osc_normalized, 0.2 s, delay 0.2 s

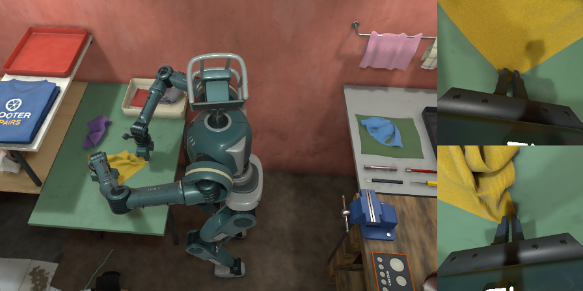R 388 -115 814, 0 0 -100, 1 -100 0, 8. L 526 60 814, 0 0 -100, -100 0 0, 11. Base. Camera -59 918 2274, 6 -61 -79, -100 -8 -1

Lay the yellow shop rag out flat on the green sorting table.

[-0.062, -0.001, 0.000, 0.004, -0.010, 0.101, 0.84, -0.129, 0.051, 0.000, -0.003, 0.009, 0.115, 0.79, 0.000, 0.000, 0.000]
